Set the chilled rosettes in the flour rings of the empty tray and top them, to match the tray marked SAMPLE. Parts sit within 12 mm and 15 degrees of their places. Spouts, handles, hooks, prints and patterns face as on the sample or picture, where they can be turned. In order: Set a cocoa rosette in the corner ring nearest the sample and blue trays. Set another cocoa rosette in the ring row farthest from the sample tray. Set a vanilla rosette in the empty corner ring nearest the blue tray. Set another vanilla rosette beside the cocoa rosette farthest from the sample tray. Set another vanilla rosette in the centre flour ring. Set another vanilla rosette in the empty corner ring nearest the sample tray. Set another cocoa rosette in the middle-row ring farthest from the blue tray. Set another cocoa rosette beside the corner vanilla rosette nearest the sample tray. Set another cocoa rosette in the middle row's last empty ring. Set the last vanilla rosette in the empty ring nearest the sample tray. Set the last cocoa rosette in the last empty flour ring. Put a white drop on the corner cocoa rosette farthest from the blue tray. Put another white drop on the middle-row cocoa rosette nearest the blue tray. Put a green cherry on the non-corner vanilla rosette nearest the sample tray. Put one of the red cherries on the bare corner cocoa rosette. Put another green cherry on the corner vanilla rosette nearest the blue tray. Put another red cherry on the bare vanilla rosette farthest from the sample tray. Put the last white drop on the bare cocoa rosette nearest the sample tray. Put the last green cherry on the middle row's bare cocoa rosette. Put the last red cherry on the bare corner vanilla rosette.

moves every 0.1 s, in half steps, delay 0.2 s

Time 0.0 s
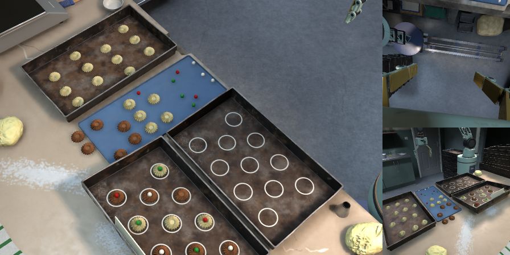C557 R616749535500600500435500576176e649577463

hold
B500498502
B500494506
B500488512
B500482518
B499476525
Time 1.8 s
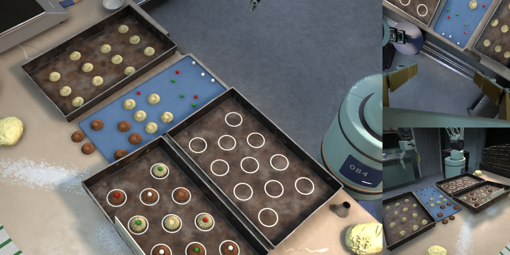C557 R522749541501600500410500543176e581577489

B465432569
B462434568
B459437567
B457441566
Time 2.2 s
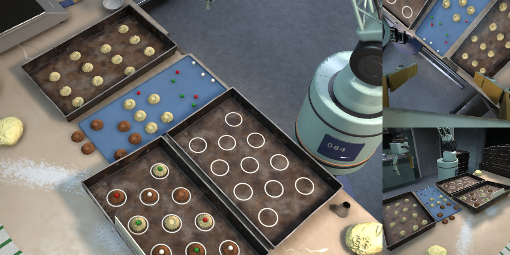C557 R484749538501600501403501524176e553577499

B457445564
B457450561
B457456557
B458461554
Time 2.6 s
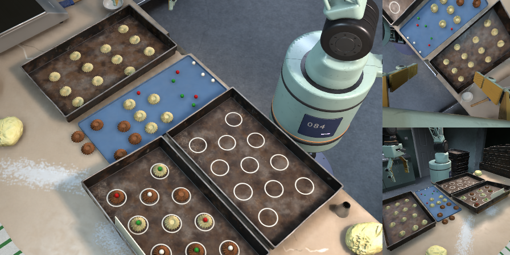C557 R454749532501600501400501506176e529577506

B461466549
B464470545
B467475540
B471480535
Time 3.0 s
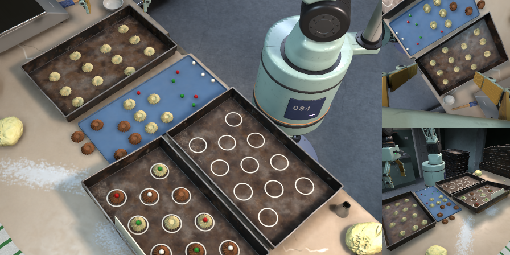C557 R435749526501600501400501492176e513577511

B476484529
B481488523
B486491517
B491494511
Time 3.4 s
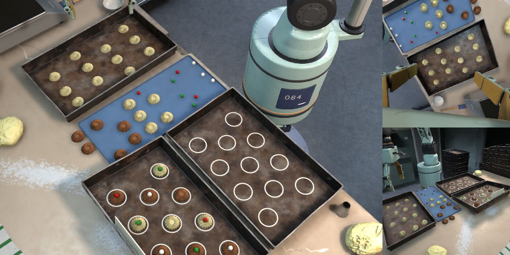C557 R426749522500600500401501483176e504577514

hold
B497499504
B494497507
B489494514
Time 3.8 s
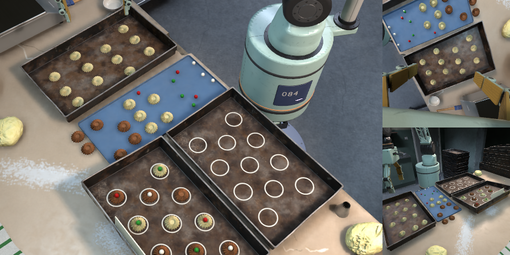C557 R424749521500600500402500481176e502577514

B483490520
B478488526
B472486532
B467484537
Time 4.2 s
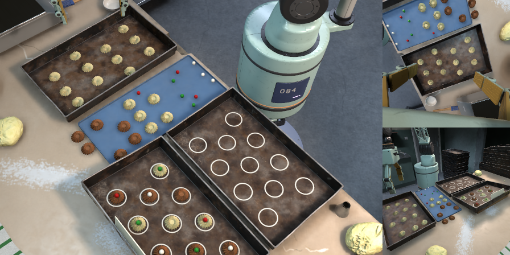C557 R419749517500600500403500476176e498576515

B462483542
B457482546
B453481550
B447481555
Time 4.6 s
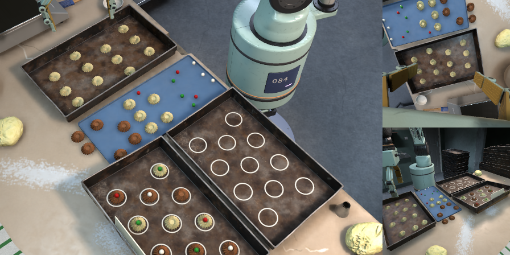C557 R411749512500600501406500466176e491576518

B442483558
B438484561
B435485563
B431488565
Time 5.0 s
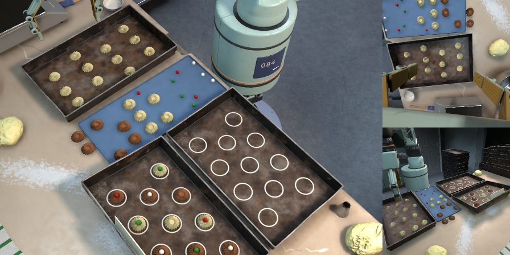C557 R401749505500600501412500452176e480577522

B429491566
B427494567
B427497568
B427501568
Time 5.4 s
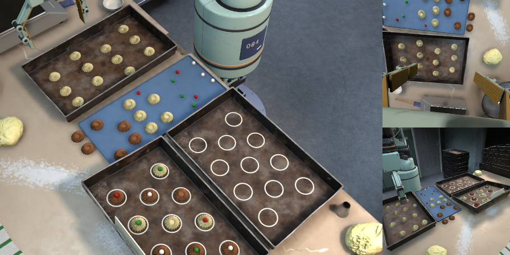C557 R394749499500600501423500436176e467577530

B429505566
B431508565
B433511563
B436514561
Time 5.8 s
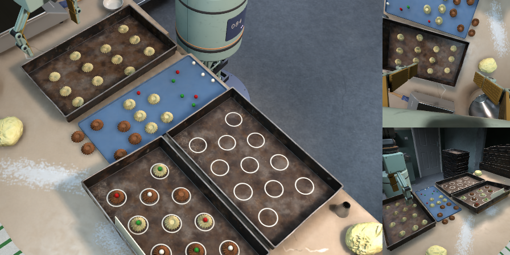C557 R391749495500600501438500421176e455577542

B441515557
B446516554
B452517550
B457517546
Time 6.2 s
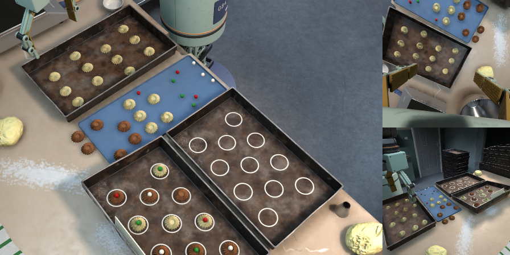C557 R393749495500600501451500413176e449577549

B462516541
B468515537
B473514531
B478512526
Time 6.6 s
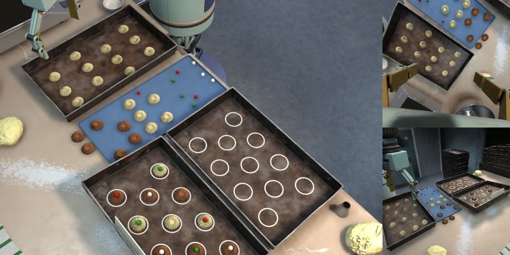C557 R397749496500600500462500407176e446577558

B484510520
B489507514
B494503507
hold
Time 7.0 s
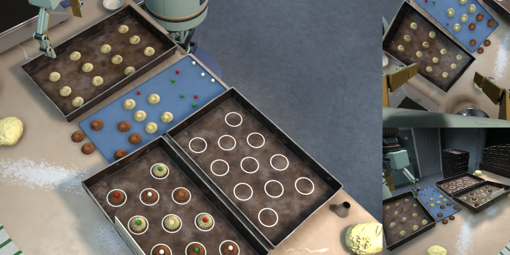C557 R401749498500600500469500405176e444577563

hold
hold
hold
hold
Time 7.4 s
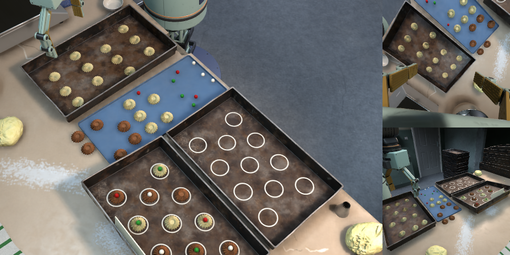C557 R401749498500600500470500405176e444576564

R506506487500504500460
R511514472500508500460
R521526450500514500460
R528534435500520500460
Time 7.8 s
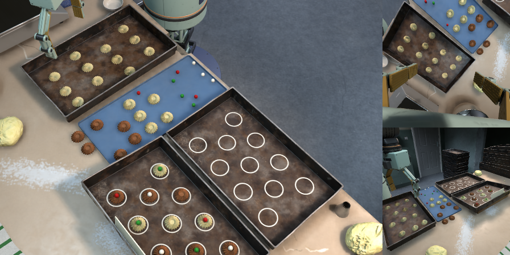C557 R402750495500600500467500406167e444578562

R533542418500524500460
R538548409498526499460
R539554405498526501460
R538558409498526501460
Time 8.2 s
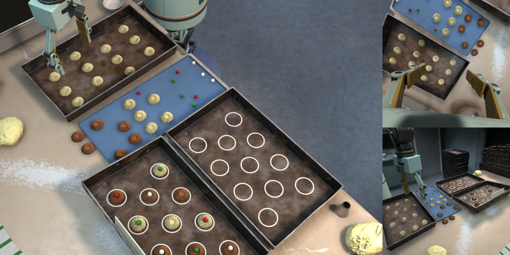C557 R409758479500600502452501412125e445586548

R535566412496526499460
R533572418496524499460
R530580430496520501471
R527584439494516500500
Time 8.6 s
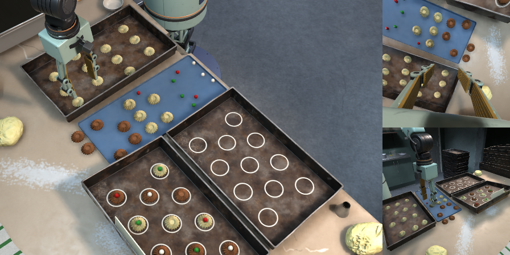C557 R415770463500600502438502422074e446595535

R517584457494512500500
R511576472494508498500
R505564485496504501500
R502550494496502501500
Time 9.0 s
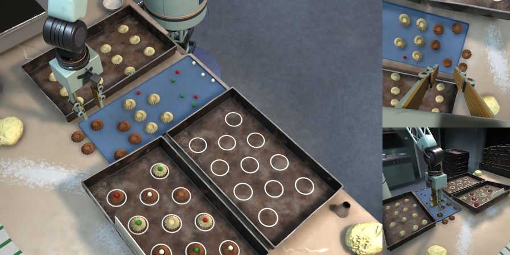C557 R420789451500600502429501429053e446611518

R500534500
R499522502
R498514501498500499500
R500508500
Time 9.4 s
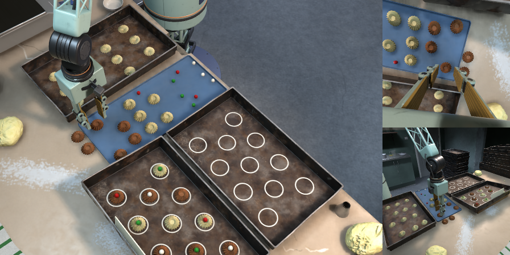C557 R420796451500600501429500430053e445615515

hold
hold
hold
hold
R502510501
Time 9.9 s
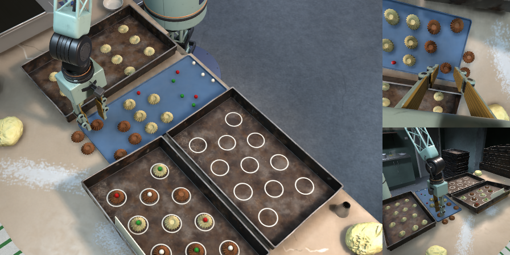C557 R420798451500600500429500430053e444616514

R504520501
R504526501
R502522501
R499516502
R500512500
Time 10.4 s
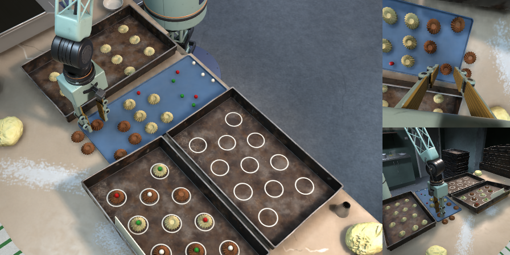C557 R421801451500600500429500430053e444618513

hold
hold
hold
R500500500500500500481
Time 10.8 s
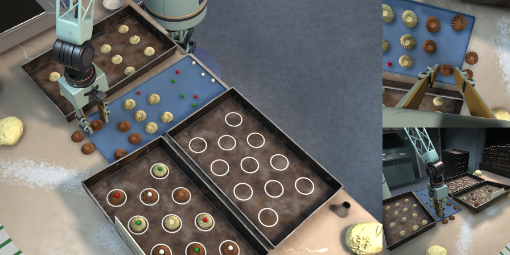C557 R421803451500600500429500430053e444620511

hold
hold
hold
hold
hold
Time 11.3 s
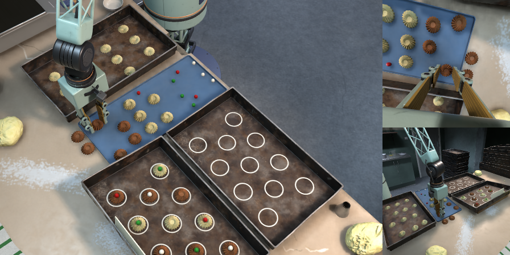C557 R421803451500600500429500430042e444620511

hold
hold
R500500500500500500497
hold
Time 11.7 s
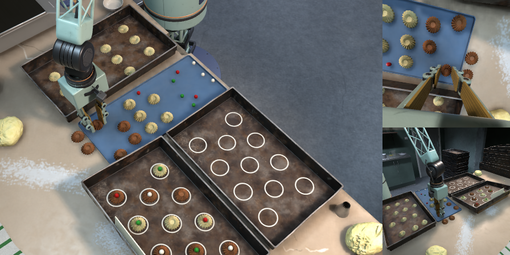C557 R421803451500600500429500430036e444620511

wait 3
R502484501
R506468500
R520446496
R538438491
R565438486502502501500
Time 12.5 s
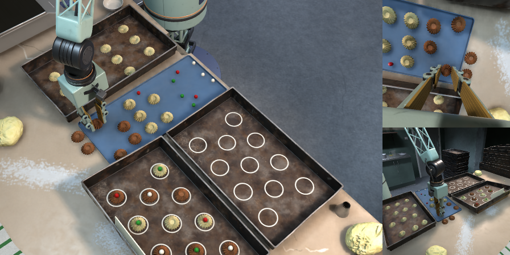C557 R422799451500600500429500430035e446616514

R589446483
R603464479
R608476476
R610488475501502498500
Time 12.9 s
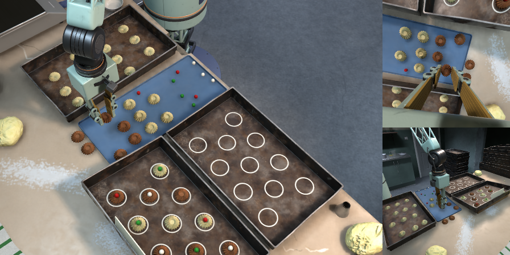C557 R434788448499600500428500431035e455609517

R612492475
R611498477
R611500477
R612502475
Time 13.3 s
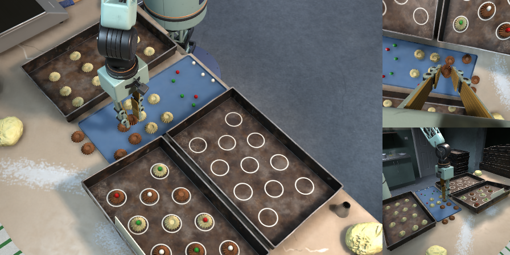C557 R459784443499600500427499431035e473607515

R612500475499502498500
R610504475
R609508477
R603524479499500496500
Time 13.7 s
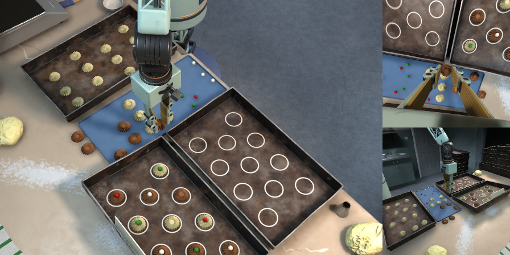C557 R482784438498600500427499432035e488609512

R594538480
R570556484
R547562489499502498500
R525558495
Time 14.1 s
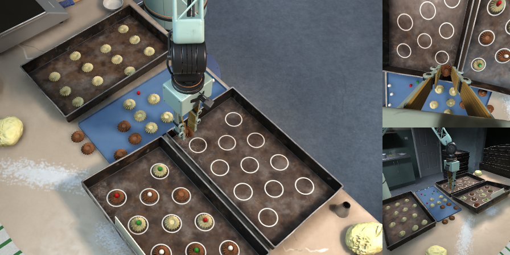C557 R500789434499600501427500432035e497613509

R511548497
R504534499
R502524501
R500514500
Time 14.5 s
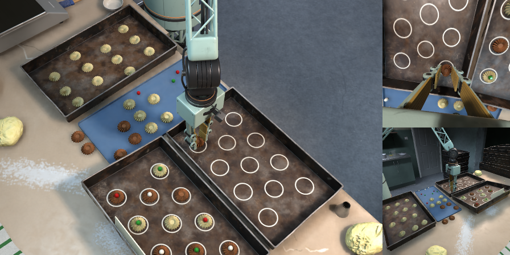C557 R507800433499600501426500433035e502621503

R498508499
hold
hold
hold
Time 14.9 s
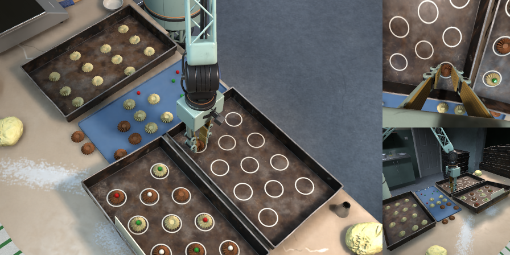C557 R508804432500600500426500433035e502623501

R500500500500500500517
hold
hold
hold
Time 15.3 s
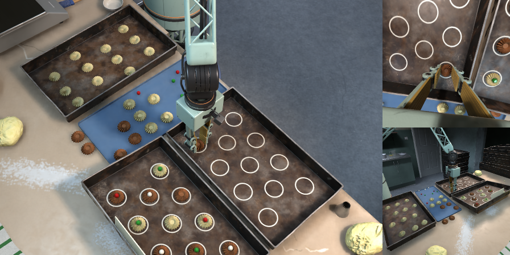C557 R508804432500600500426500433043e502623501

R500492500
R500478500
R496456501
R489436503
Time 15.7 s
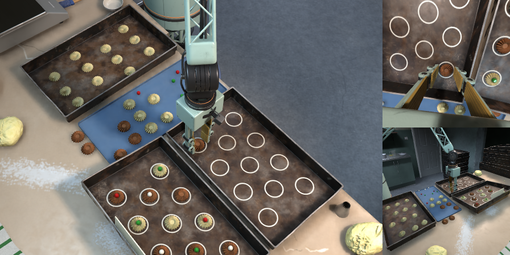C557 R508803432500600500426500433052e502623501

R470424508
R445424515
R419446519
R400474526
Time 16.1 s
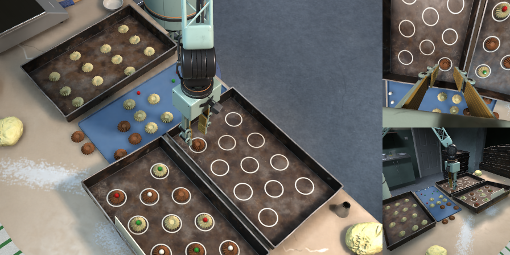C557 R502788434500600499426499433052e498612509

R393496530
R389500529
R391500530
R389504529
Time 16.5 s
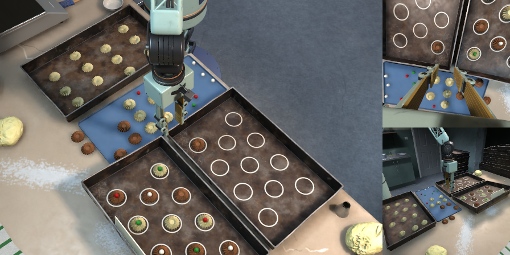C557 R481784440501600500426500433052e484607513

R393510530
R396514527
R407522524
R421532520
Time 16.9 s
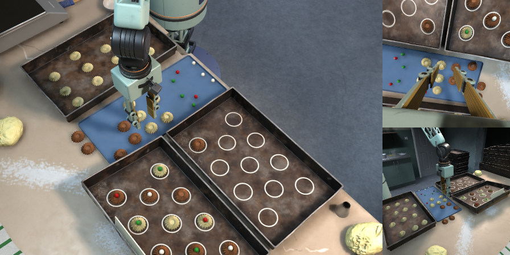C557 R461785445501600500426501433052e473606515

R441536516
R461536511
R479532506
R491526503
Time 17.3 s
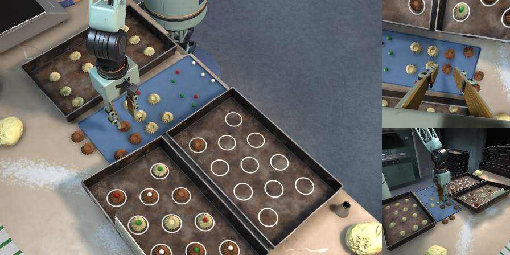C557 R445792449501600500426501433052e460611514

R498518501
R500510500
hold
R500502500
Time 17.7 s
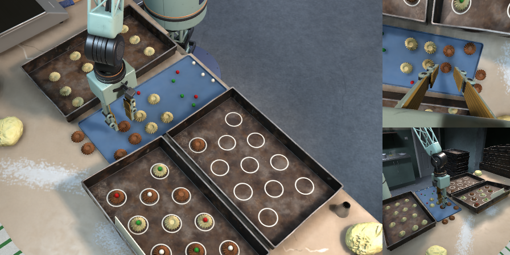C557 R444797450500600500426500433052e459613512

hold
hold
hold
R502516501
R501530502
